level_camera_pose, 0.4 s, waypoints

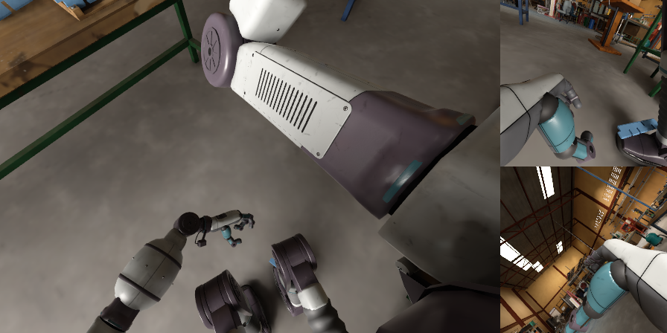R 364 -202 418, 26 -15 95, 91 -30 -30, 119, tips 21 -14 152, 30 130 154, 6 130 155. L -18 835 18, 57 67 -48, -65 0 -76, 34, tips 23 -21 139, 24 -96 140, 8 -55 93. Base. Head -25 69. Camera 1013, 0 93 36, 100 0 0
R591450354526485595591470470119t500500500i500500500m500500500 L495709254557567452435500424034t500500500i500500500m500500500 B500500500 E500500

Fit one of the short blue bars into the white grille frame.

R591450355 L525726230551567447428500430033m500500501
